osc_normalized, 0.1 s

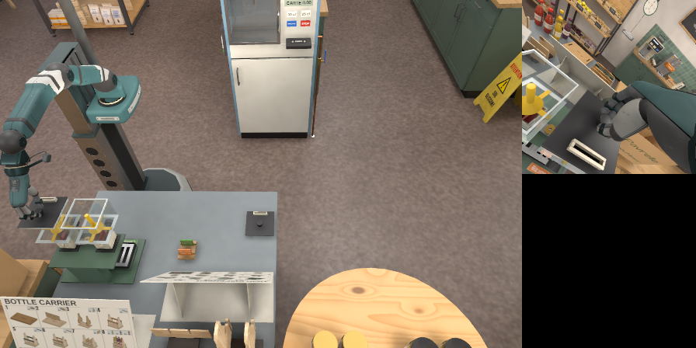R 91 -741 1150, 4 1 -100, -3 -100 -1, 18, tips 15 30 124, 24 62 126, 6 63 125. Base. Camera 906 -1352 2067, -7 64 -76, 100 4 -5

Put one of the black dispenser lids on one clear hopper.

[0.000, 0.000, 0.000, 0.000, 0.000, 0.000, 0.95, 0.000, 0.000, 0.000, 0.000, 0.000, 0.000, 0.000, 0.000, 0.000, 0.000, 0.000, 0.000]
